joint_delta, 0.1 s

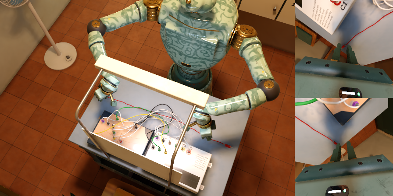R joints 109 41 -105 89 116 -112 21, 568 -308 130, 10 -34 -93, 88 -41 25, 19. L joints 112 38 -107 96 122 -115 30, 538 264 138, 8 34 -94, -89 -40 -22, 19. Torso joints 291. Base. Camera 989 226 1429, -36 -22 -91, -43 90 -5

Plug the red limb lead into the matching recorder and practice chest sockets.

R504467449518527424497500 L496480452494523430464500 B500500500
